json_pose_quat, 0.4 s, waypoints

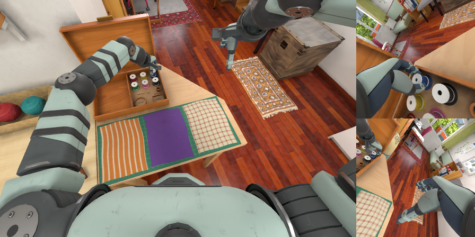R 490 -146 1067, 0 0 -100, 100 0 0, 81, tips 13 -10 103, 18 89 104, 3 90 105, -11 90 102. L 698 130 802, 0 0 -100, -98 19 0, 22, tips 12 -21 104, 19 -54 105, 5 -57 105, -9 -36 46. Base. Head 0 62. Camera 120 0 1363, 46 0 -89, 0 -100 0
{"right": {"position": [0.490, -0.146, 1.067], "rotation": [0.001, -0.707, -0.707, 0.000], "gripper": 0.081, "thumb": [0.013, -0.010, 0.103], "index": [0.018, 0.089, 0.104], "middle": [0.003, 0.090, 0.105], "ring": [-0.011, 0.090, 0.102]}, "left": {"position": [0.698, 0.130, 0.802], "rotation": [0.001, -0.637, 0.770, -0.001], "gripper": 0.022, "thumb": [0.012, -0.021, 0.104], "index": [0.019, -0.054, 0.105], "middle": [0.005, -0.057, 0.105], "ring": [-0.009, -0.036, 0.046]}, "base": [0.000, 0.000, 0.000], "head": [-0.001, 1.084]}

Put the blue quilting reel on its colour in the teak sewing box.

{"right": {"position": [0.489, -0.146, 1.067], "rotation": [0.000, -0.707, -0.707, 0.000]}, "left": {"position": [0.698, 0.130, 0.800], "gripper": 0.008, "thumb": [0.013, -0.035, 0.101], "index": [0.018, -0.047, 0.103], "middle": [0.005, -0.050, 0.103]}, "base": [0.000, 0.000, -0.001]}
